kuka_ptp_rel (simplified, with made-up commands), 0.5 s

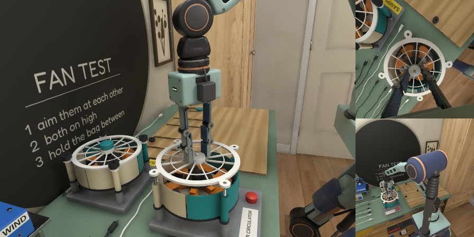R joints -37 30 -5 93 3 57 71, 461 291 179, 0 0 -100, -63 -78 0, 36. Torso joints 355. Base. Camera 321 748 442, 35 -87 -36, -94 -35 -6

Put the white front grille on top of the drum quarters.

PTP_REL {A1 -0.07, A2 1.29, A3 0.00, A4 0.01, A5 -0.05, A6 -0.79, A7 0.10}
GRIP(0.0)
